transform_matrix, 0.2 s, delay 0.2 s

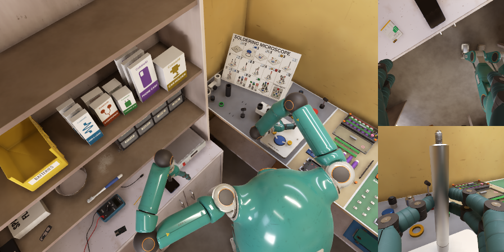R 460 -273 132, 19 -98 -2, -98 -19 2, 15, tips 0 -16 144, 12 16 145, -12 16 146. L 223 421 205, 0 0 -100, 0 -100 0, 126, tips 0 75 145, 12 -74 147, -12 -74 147. Base. Camera -253 332 1350, 55 -3 -84, -19 -98 -9
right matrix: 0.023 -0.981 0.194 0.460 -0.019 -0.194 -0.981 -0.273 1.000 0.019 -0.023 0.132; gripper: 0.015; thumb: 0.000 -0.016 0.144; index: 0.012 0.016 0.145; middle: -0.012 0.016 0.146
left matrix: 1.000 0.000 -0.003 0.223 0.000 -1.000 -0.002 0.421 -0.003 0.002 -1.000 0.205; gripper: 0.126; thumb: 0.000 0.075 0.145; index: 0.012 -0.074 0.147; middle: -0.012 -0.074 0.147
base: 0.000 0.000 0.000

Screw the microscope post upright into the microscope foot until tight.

right matrix: 0.021 -0.981 0.194 0.460 -0.018 -0.195 -0.981 -0.273 1.000 0.018 -0.022 0.124; gripper: 0.000; thumb: 0.000 0.015 0.126; index: 0.012 -0.005 0.135; middle: -0.012 -0.012 0.132
left matrix: 1.000 0.000 -0.003 0.223 0.000 -1.000 -0.003 0.421 -0.003 0.003 -1.000 0.205
